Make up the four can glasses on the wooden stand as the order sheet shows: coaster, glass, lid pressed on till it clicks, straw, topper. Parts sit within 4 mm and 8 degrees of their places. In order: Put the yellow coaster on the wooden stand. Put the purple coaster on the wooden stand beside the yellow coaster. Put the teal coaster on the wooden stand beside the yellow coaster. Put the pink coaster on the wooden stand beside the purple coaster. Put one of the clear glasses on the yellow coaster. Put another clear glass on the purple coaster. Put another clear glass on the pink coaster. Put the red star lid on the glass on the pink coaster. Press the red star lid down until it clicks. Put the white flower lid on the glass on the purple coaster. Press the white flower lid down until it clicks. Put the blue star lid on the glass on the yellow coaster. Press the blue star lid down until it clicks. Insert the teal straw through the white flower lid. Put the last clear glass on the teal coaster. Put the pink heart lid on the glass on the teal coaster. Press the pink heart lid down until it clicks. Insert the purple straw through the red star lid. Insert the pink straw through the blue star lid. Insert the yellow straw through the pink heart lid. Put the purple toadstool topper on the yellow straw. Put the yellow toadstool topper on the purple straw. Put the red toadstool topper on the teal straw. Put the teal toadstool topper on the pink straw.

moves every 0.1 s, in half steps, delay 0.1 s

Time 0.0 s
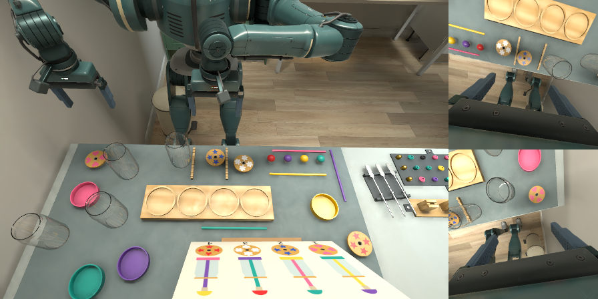C558 R406623360500600500400500499110e369539418 L494622353500600499400500500110e566578373

hold
R500488500e494504504
R500468500e486510510
R500444500e482510517
R500422500500500500496e482510517
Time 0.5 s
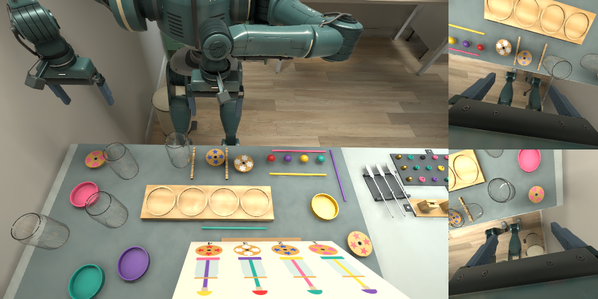C558 R406617360500600500400500499110e367541420 L494622353500600499400500500110e566578373

R500408500e491500518
R494404502
R494402502
R498402502500500500497e508492504
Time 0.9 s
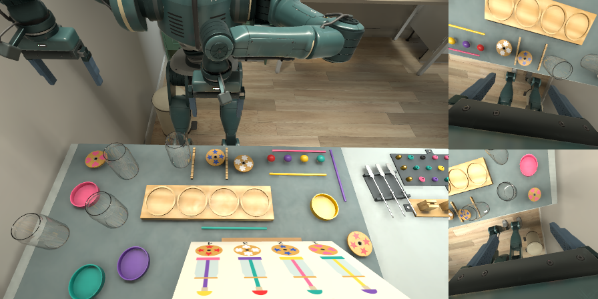C558 R406597360501600500400501499106e367539424 L494622352500600499400500500110e566578373

R500404500e508494498
R502408498
R500424500
R500444502
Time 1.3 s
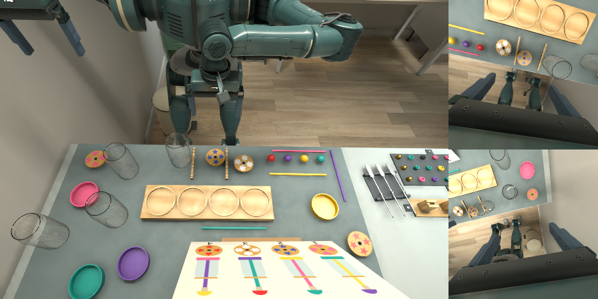C558 R406578360500600500400500499103e370536424 L494622353500600499400500500110e566578373

R500468500
hold
hold
hold
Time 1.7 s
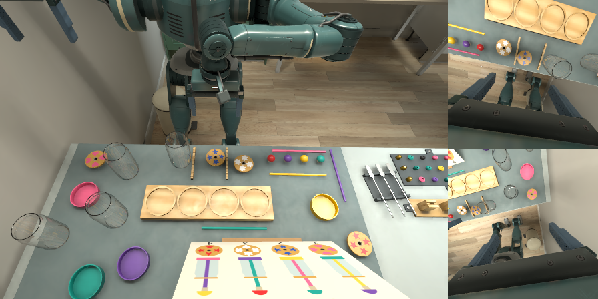C558 R406574360500600500400500499103e371535424 L494622353500600499400500500110e566578373

hold
B500500501
B502501509
B505503523
B508505539
B511506553
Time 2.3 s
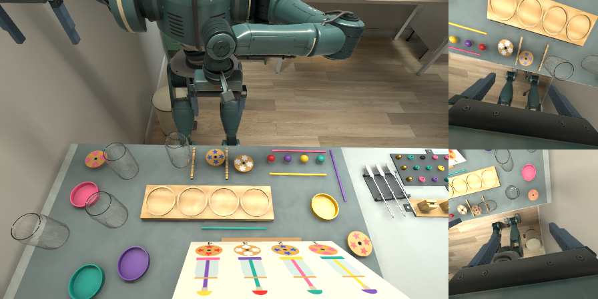C558 R411574356500600500400500495103e374535415 L499622352500600499400500496110e572578377

B513508563
B514509569
B515509572
R502498500 B515509572
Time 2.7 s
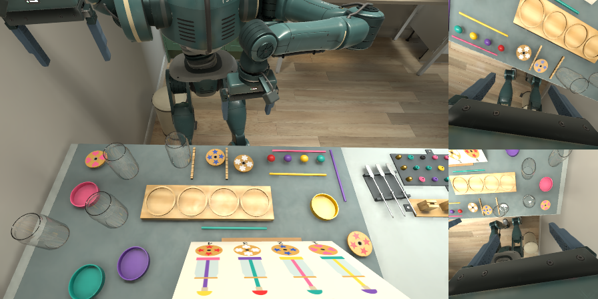C558 R435574339500600500403500476103e388535390 L522622352500600499403500477110e590578391

B514508566
B511507558
B509506547
B507504533
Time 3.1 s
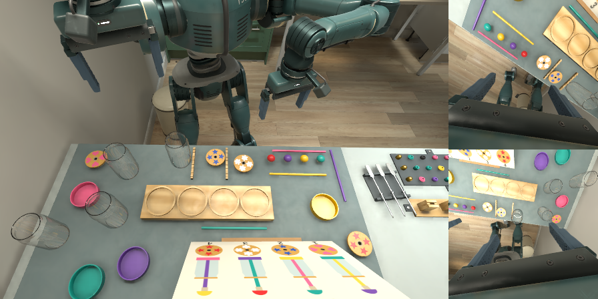C558 R462574328500600500409500458103e405535370 L544622357500600499409499459110e603578407

B504502517
hold
hold
hold
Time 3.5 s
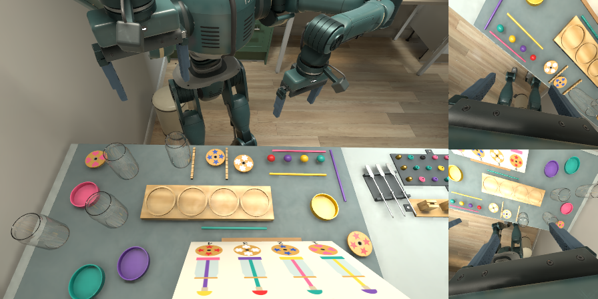C558 R468574326500600500411500454103e408535367 L549622359500600499411499455110e605578410

hold
L502502496
L510512484498502498500
L521526465494504498500
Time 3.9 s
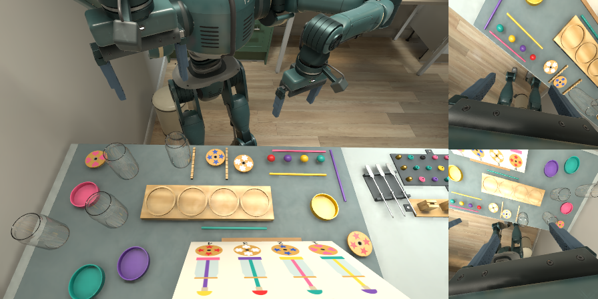C558 R468574326500600500411500454103e408535367 L550623358500600499411500455110e605579409

L534544445490506496500
L544556429488508496497
L546562421486508494500
L548562419484508494500
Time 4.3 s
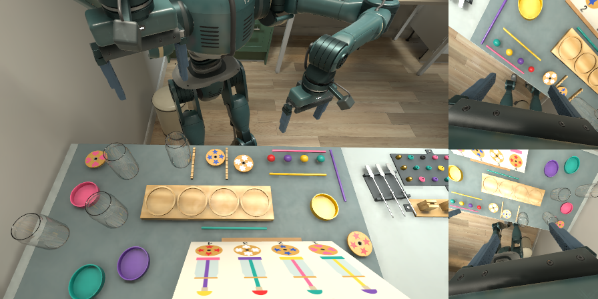C558 R468574326500600500411500454103e408535367 L556631348502600493409499459107e604583408

L548564419484508494500
L548564421486508494497
L550562419486508492500
L548562419484510492500
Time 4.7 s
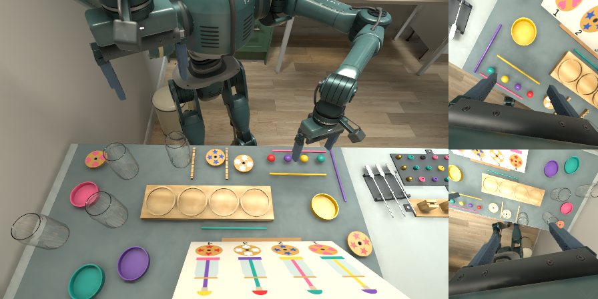C558 R468574326500600500411500454103e408535367 L566644331505598483407499464104e602590405

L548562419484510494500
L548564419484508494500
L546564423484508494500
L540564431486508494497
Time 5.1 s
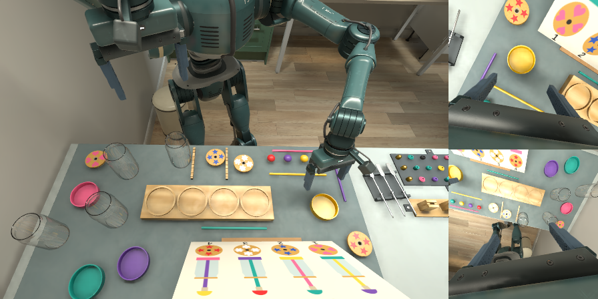C558 R468574326500600500411500454103e408535367 L576658313508596473404499471104e596598400

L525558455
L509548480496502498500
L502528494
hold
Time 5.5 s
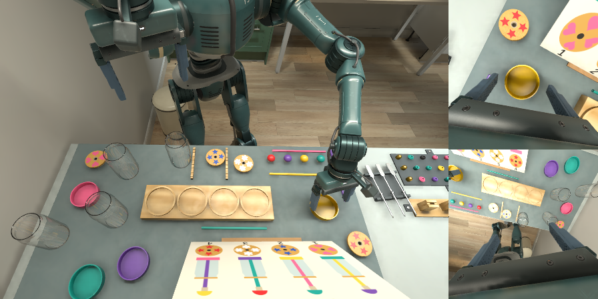C558 R468574326500600500411500454103e408535367 L581670304509594467403500474101e589605395

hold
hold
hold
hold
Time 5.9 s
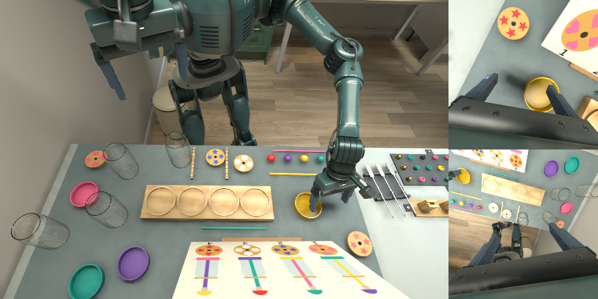C558 R468574326500600500411500454103e408535367 L581671303509594466403500474101e588606395

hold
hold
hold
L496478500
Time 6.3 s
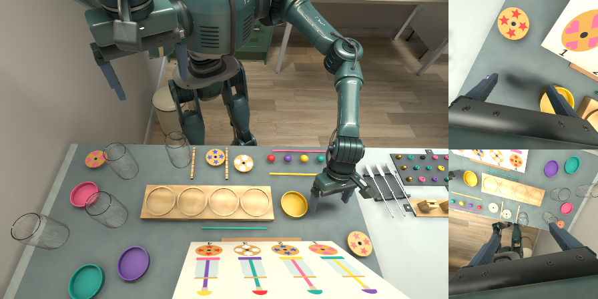C558 R468574326500600500411500454103e408535367 L581671303509594466403500474101e589606395

L484460500500504500500
L448464503500516500500
L412482507500526500500
L396502509500532500500
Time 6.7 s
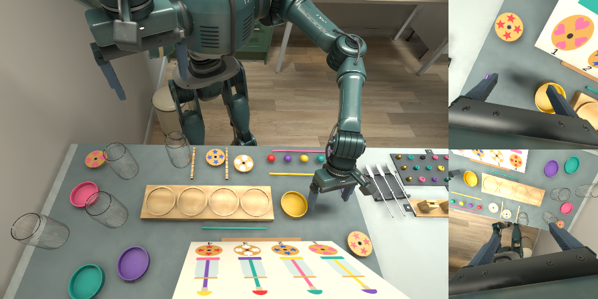C558 R468574326500600500411500454103e408535367 L574665304506594466402500482101e589602395

L404516509500530500500
L436532506500520502500
L472538501500508502500
L492526500
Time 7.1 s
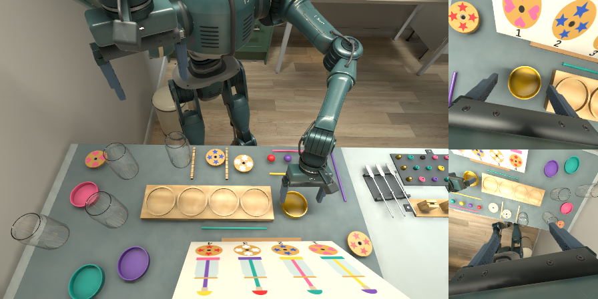C558 R468574326500600500411500454103e408535367 L557669305500594465400500499101e586605393

L498510500
hold
hold
L502514500500500500497
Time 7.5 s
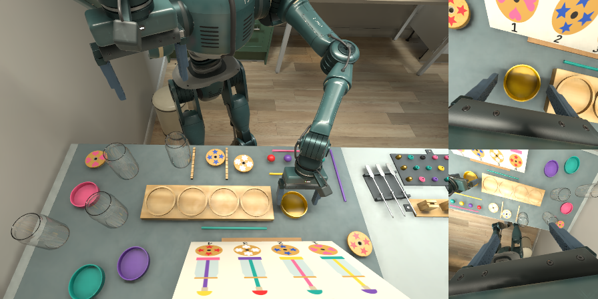C558 R468574326500600500411500454103e408535367 L557672305500594465400500500101e586606393

L500528500
L500530500500500500496
L500522500
hold
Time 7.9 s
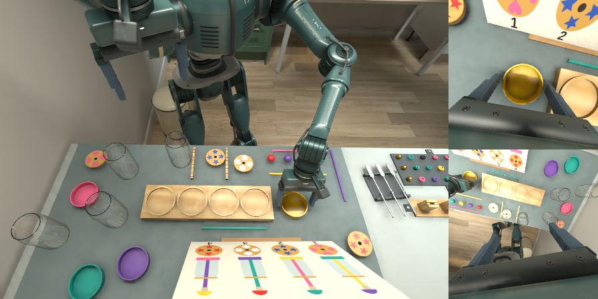C558 R468574326500600500411500454103e408535367 L557676305500594465400499500094e585608393

L500504500
hold
L500500500500500500478
hold
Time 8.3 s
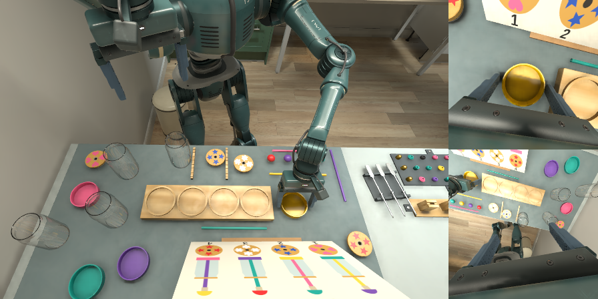C558 R468574326500600500411500454103e408535367 L557678305500594465400500500089e584609393

hold
hold
hold
hold
L498476500
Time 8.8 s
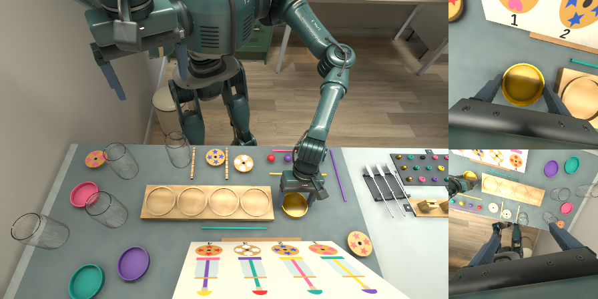C558 R468574326500600500411500454103e408535367 L557678305500594465400500500083e584609393

L492448500500502500500
L470428501500504500500
L444424502502508500500
L414444500502512500500
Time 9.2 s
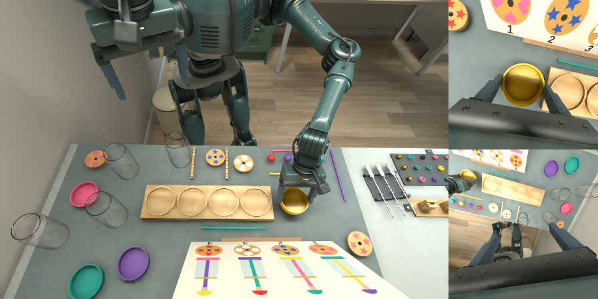C558 R468574326500600500411500454103e408535367 L551664306499594465400500503083e585602392

L396474501500514500500
L386496501500514500500
L388502501500514500500
L386506501500516500500
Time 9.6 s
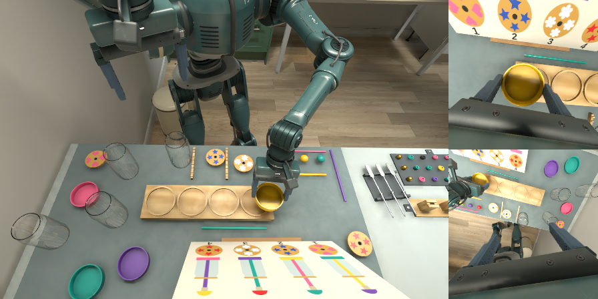C558 R468574326500600500411500454103e408535367 L528661306495594466401500513083e574601386

L386506501498516500500
L390510501498514500500
L398514501500514500500
L430528502
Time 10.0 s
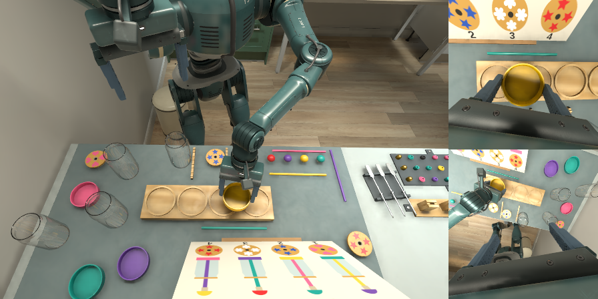C558 R468574326500600500411500454103e408535367 L504663307492594466403500524083e558602382

L468538501500504502500
L494528500
hold
hold
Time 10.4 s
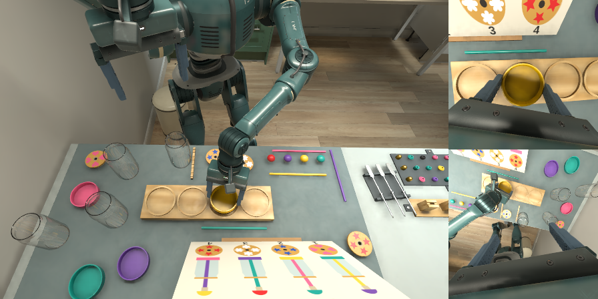C558 R468574326500600500411500454103e408535367 L500669307490594467403499526083e554605382

hold
L500504500
L500510500
L498516500
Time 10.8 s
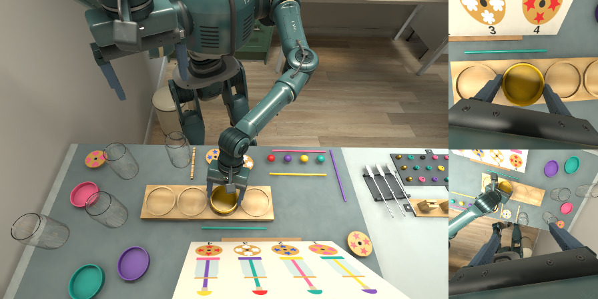C558 R468574326500600500411500454103e408535367 L500670307490594467403499526083e554606382

L498518500
L500512500
hold
hold
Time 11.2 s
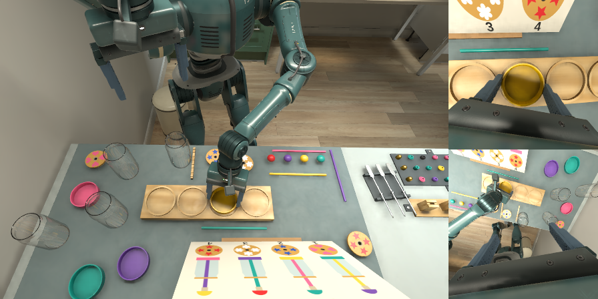C558 R468574326500600500411500454103e408535367 L500672307490594467403499526083e553607383

L500500500500500498511
hold
L500500500500500500500
hold
hold
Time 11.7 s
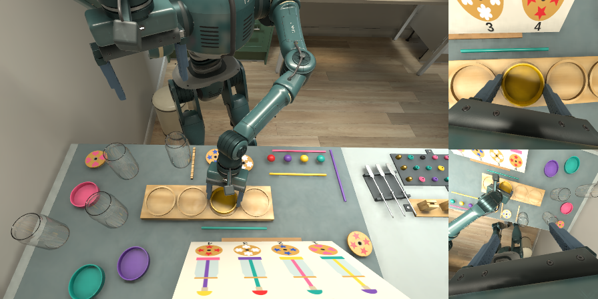C558 R468574326500600500411500454103e408535367 L500672307491594466403500526083e553607383

hold
hold
hold
L506478504
L514456512500496500500
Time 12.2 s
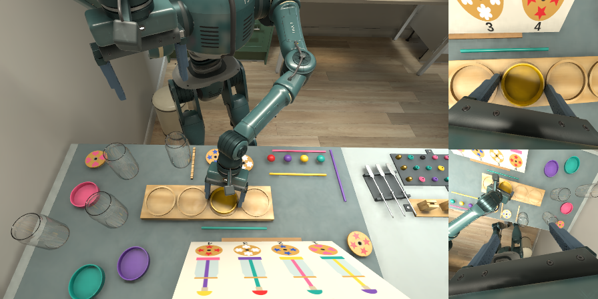C558 R468574326500600500411500454103e408535367 L500672307491594466403500526094e553607383

L541452533502488500500
L566464556504480502500
L584474568504476502500
L590480573506474502500
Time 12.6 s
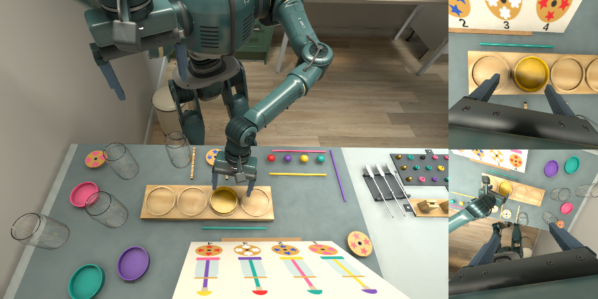C558 R468574326500600500411500454103e408535367 L510663315494594467401499516094e572600386

L588484574506474502500
L588484574506474500497
L588484574506474500497
L588484574506474502500
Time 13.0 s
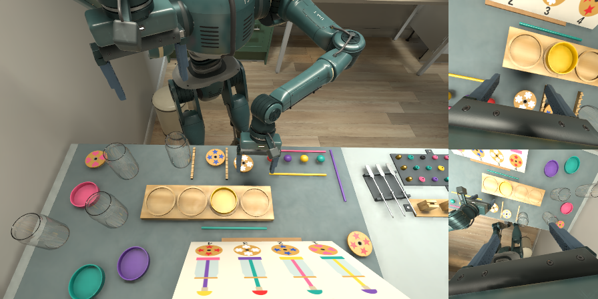C558 R468574326500600500411500454103e408535367 L529659331499595469400498497091e591596396

L588484574506474502500
L588484574506474500500
L588484574506474500500
L588484576508474502500
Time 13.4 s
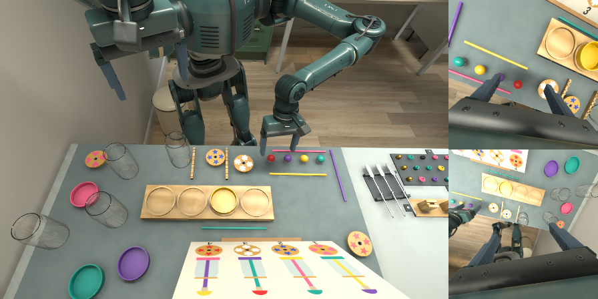C558 R468574326500600500411500454103e408535367 L548655346504596472402497478091e607593410

L588484576508474502500
L588484574506474500500
L588484574506474500500
L588484574506474502497
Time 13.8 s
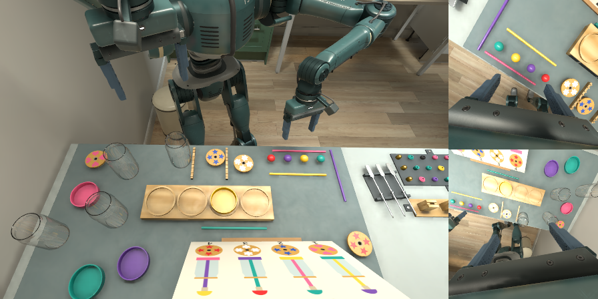C558 R468574326500600500411500454103e408535367 L565652359507597476408498462091e615592424

L588484574506474502497
L586484574506476502500
L584484572506476500500
L580484570504476500500
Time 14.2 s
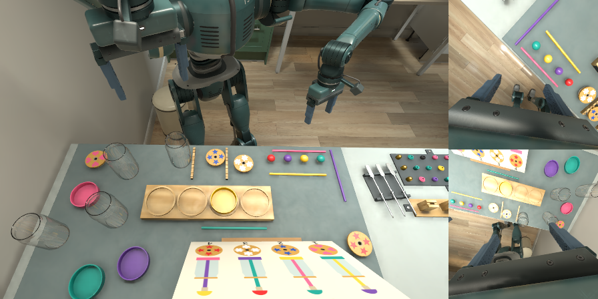C558 R468574326500600500411500454103e408535367 L584648375510598481416498445088e622590447

L564488554504480500500
L545492539504486500500
L523496519
hold
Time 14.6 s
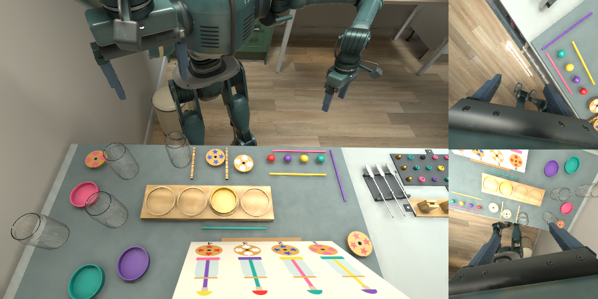C558 R468574326500600500411500454103e408535367 L598646387512598486425499434088e623590463

hold
hold
hold
hold
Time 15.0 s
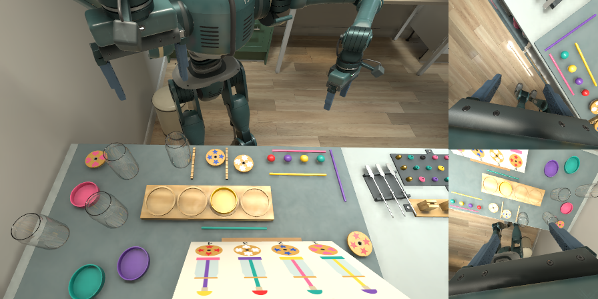C558 R468574326500600500411500454103e408535367 L599645388512598486425500433088e623590464

R496498498
R488496490498502498500
R473494481496504494500
R459492471494508490500e470510515
R445490464492510488500e465512521
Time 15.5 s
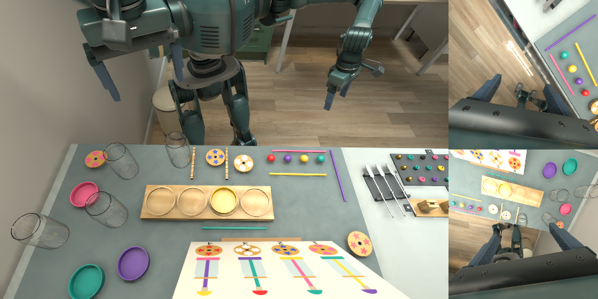C558 R464573323503600498410502456103e404536368 L599645388512598486425500433088e623590464

R431488458490510488500e457520521
R415492452488512486500e447530522
R400498447488512484500e443538524
R388508447487512482500e439548524 L500500500
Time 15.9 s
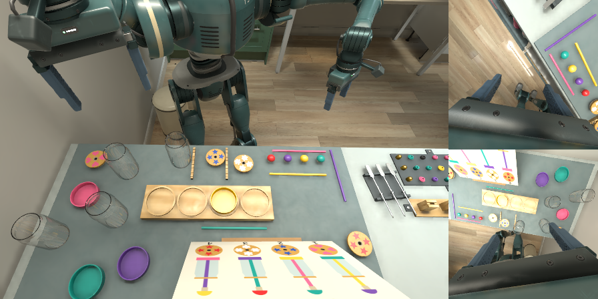C558 R449571314513599489407508463103e393542373 L599645388512598486425500433088e623590464

R380522447487512482500e439558522
R379538449489512482500e440566518
R381556449489510482500e446576512
R389574451492506484500e452584507
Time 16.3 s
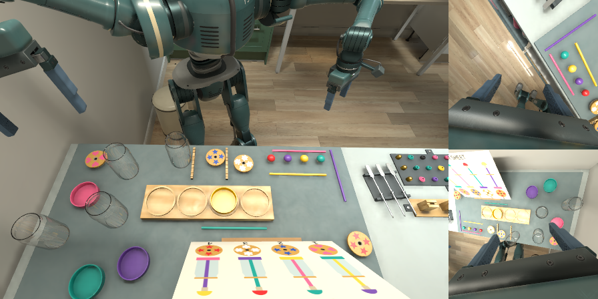C558 R424577303525595480407519470103e381557377 L599645388512598486425500433088e623590464

R401594453494502486500e462588497
R421610452496498490500
R445622452496492492500e483596476
R471626453498484494500e497594464
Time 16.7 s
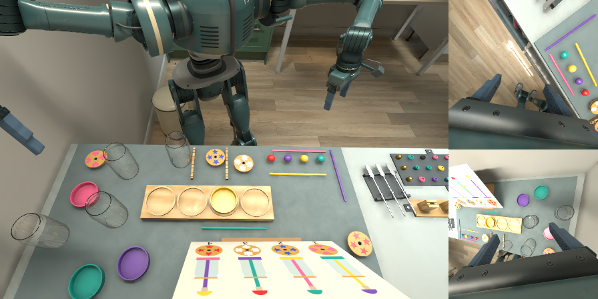C558 R405597292535590476409527468103e374576374 L599645388512598486425500433088e623590464

R497624454498478498500e507586458
R519618457498472502500e521578451
R539604459498466506500
R551592461498460508500e542562441
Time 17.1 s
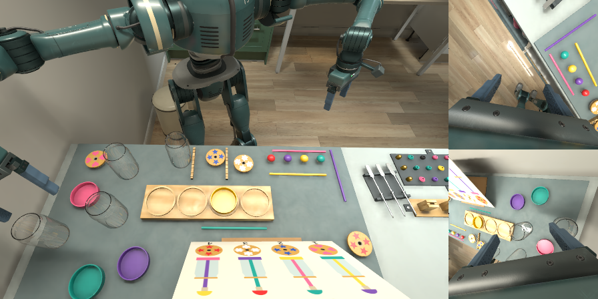C558 R406622282541589481417528452103e379595363 L599645388512598486425500433088e623590464

R563572462496458510500e544530445
R569554464494456514500e550516443
R571540466494454514500e556512442
R567526468494456516500e558508446
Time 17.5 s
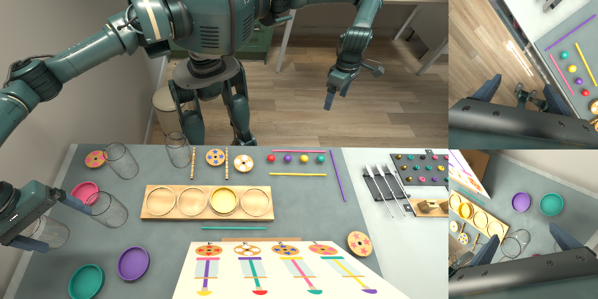C558 R420637274537592491435520427103e390600351 L599645388512598486425500433088e623590464

R561512470492460516500e555500452
R557502472492464516500e549488463
R549494477492468516500
R541488479492470516500
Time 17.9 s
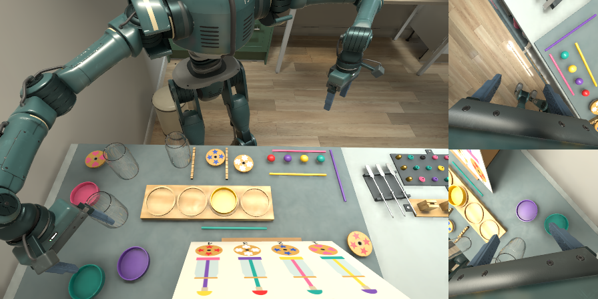C558 R432638268528596496457509410103e401599342 L599645388512598486425500433088e623590464

R533486481492474514500e535484477
R526486485494480510500
R518488489496488508500
R512494494496492506500
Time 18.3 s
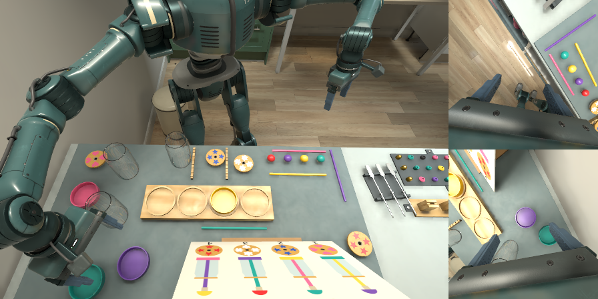C558 R439636265520598496472501404103e406596338 L599645388512598486425500433088e623590464

R506498496
hold
R500500500
hold
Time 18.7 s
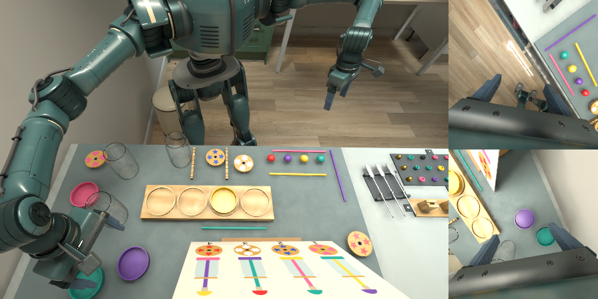C558 R440635264517598494475499403103e408596337 L599645388512598486425500433088e623590464

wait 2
R498516500
R498536500502500500500
R498562502
R500578500
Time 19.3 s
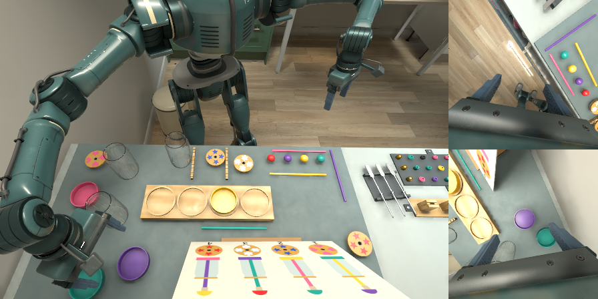C558 R440639264517598495475500403103e408597338 L599645388512598486425500433088e623590464

R500588500
R500590500e502526502
R500588500
R500582502
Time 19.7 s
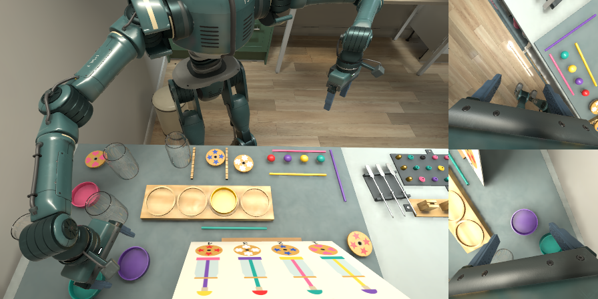C558 R440657264518598496475500403103e408603338 L599645388512598486425500433088e623590464

R500564502
R500542500
R500520498
R500506500
